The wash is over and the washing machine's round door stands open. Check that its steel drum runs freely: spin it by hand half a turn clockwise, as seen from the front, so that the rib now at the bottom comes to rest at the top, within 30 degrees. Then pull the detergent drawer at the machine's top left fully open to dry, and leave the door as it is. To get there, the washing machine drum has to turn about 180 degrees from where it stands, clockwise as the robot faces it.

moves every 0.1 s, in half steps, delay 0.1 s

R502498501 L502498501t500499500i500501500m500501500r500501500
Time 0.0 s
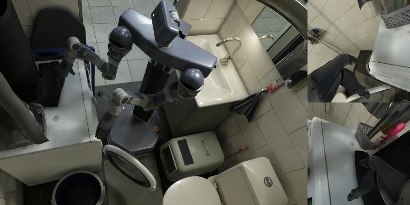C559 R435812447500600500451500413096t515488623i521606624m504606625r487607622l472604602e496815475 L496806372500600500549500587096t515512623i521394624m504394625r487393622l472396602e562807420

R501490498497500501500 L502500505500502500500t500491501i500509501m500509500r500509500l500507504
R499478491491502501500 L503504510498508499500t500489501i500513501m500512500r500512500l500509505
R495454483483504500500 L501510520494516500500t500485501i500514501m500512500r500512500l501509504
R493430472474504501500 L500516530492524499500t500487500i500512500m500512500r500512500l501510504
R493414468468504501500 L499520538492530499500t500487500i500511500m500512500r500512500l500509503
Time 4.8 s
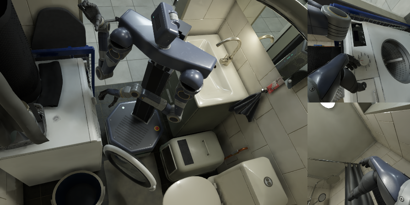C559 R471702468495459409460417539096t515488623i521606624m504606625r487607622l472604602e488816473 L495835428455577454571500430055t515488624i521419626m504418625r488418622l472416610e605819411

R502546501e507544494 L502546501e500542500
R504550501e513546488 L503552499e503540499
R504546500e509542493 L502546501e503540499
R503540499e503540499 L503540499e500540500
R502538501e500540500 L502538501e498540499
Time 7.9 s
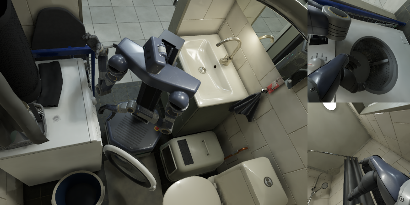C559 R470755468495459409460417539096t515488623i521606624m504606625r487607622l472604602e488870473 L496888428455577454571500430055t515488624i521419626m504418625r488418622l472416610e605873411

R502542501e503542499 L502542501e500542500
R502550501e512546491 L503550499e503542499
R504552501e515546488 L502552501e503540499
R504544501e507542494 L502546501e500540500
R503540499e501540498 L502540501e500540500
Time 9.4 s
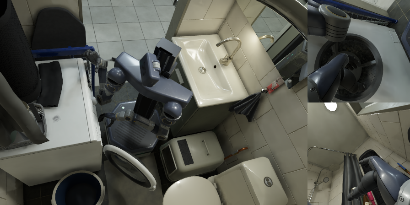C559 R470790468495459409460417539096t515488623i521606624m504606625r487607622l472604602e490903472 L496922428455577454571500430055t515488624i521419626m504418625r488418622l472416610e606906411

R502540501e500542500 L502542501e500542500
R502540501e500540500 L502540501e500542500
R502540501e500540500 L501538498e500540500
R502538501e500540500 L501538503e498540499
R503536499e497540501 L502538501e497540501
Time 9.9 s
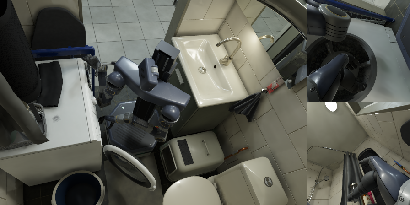C559 R470801468495459409460417539096t515488623i521606624m504606625r487607622l472604602e490915472 L495934428455577454571500430055t515488624i521419626m504418625r488418622l472416610e606917411

R503530499e488536509 L502532501e497542503
R502520501e483528511 L501520498e495534502
R502510501e492514505 L500510500e496518500
Re500504500
hold
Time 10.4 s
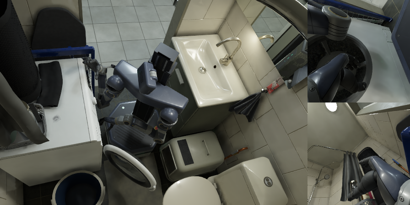C559 R470808468495459409460417539096t515488623i521606624m504606625r487607622l472604602e487923474 L496941428455577454571500430055t515488624i521419626m504418625r488418622l472416610e605926411

hold
L489502500
L472504500
L446508502
L427514503
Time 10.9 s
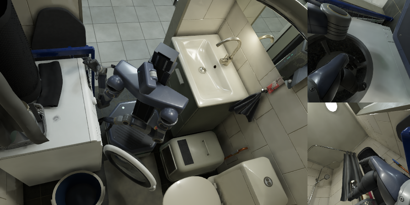C559 R470808468495459409460417539096t515488623i521606624m504606625r487607622l472604602e487923473 L492941428455577454571500430055t515488624i521419626m504418625r488418622l472416610e602926412

L416520503
L412526502500500500500
L412532502
L413534500
L417538499
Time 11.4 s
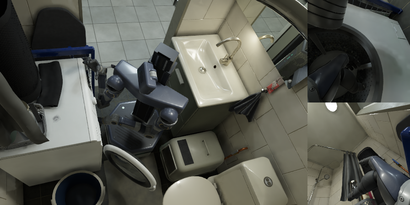C559 R470808468495459409460417539096t515488623i521606624m504606625r487607622l472604602e487923473 L470948429456577454572499430055t515488624i521419626m504418625r488418622l472416610e583924420

L419544500
L423552500
L431558496
L446560495
L459558496
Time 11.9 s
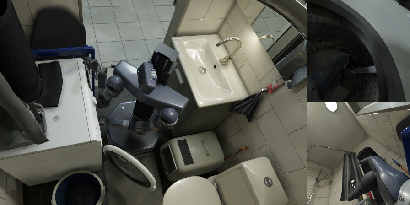C559 R470808468495459409460417539096t515488623i521606624m504606625r487607622l472604602e487923473 L448961428456577454572499430055t515488624i521419626m504418625r488418622l472416610e564917423

L474550495
L485540494497500501500
L494526487492500499500
L501514481488500498500
L508504473482500496500
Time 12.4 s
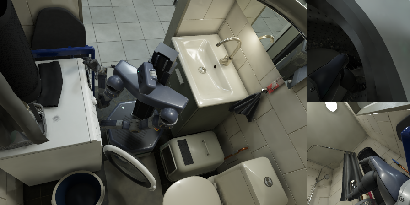C559 R470808468495459409460417539096t515488623i521606624m504606625r487607622l472604602e487923473 L441973426456576452572497430055t515488624i521419626m504418625r488418622l472416610e554911423

L513500460476500491500
L515494448469498491500m500503500
L517490442466496489500m500504500
L516486444464496489500
L516480446464498489500m500504500
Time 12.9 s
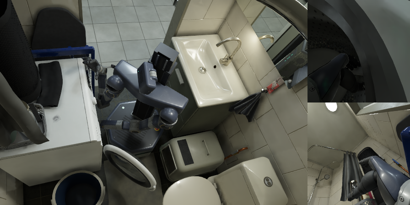C559 R470808468495459409460417539096t515488623i521606624m504606625r487607622l472604602e487923473 L444972415461565435571476434056t515488624i521419626m504416625r488418622l472416610e555911422

L514474450465498491500
L515472452465498491500m499502500
L515468454463498491500
L514464456463498491500
L511460457465498491500
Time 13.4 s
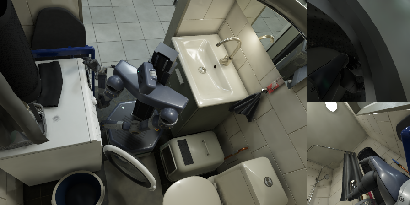C559 R470808468495459409460417539096t515488623i521606624m504606625r487607622l472604602e487923473 L448965400468543416568449448055t515488624i521419626m504418626r488418622l472416610e555912420

L511458459465498491500
L511456464465498491500
L510454467465498491500
L509452469463498491500
L508448473462498493500m500501499
